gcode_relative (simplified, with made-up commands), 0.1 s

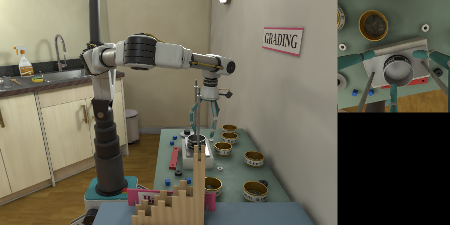R 526 -289 131, -5 -2 -100, -70 -71 5, 87, tips 0 -50 199, 43 25 199, -43 25 199. Base. Camera 355 -1303 569, 0 95 -33, 100 -1 -2

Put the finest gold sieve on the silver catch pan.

G91 G1 X11.2 Y4.9 Z-5.0 A0.1 B0.2 C-3.9 S87.2
